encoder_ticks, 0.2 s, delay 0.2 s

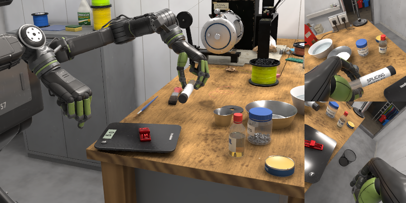R joints 118 46 -92 124 -100 87 -102, 430 -136 117, 0 0 -100, 100 0 0, 0, tips 21 44 80, 17 48 125, 6 44 74, -10 40 66, -22 39 60. L joints 105 52 -89 90 85 -62 55, 595 215 122, 5 -37 -93, -99 -11 -1, 20, tips 15 -28 125, 24 -63 126, 6 -63 125, -10 -43 56, -22 -42 51. Torso joints 314. Camera 947 -853 483, -39 86 -34, 92 40 -4
3391,2570,1004,3455,913,3035,890,0,21,44,80,17,48,125,6,44,74,-10,40,66,-22,39,60,3247,2634,1033,3071,3012,1340,2674,20,15,-28,125,24,-63,126,6,-63,125,-10,-43,56,-22,-42,51,314

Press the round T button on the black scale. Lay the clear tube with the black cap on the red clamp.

3392,2570,1004,3454,915,3035,889,0,21,44,80,17,48,125,6,43,74,-10,40,66,-22,38,61,3202,2590,1084,3033,3200,1350,2358,5,16,-38,123,23,-55,124,6,-60,124,-11,-42,56,-22,-42,52,313
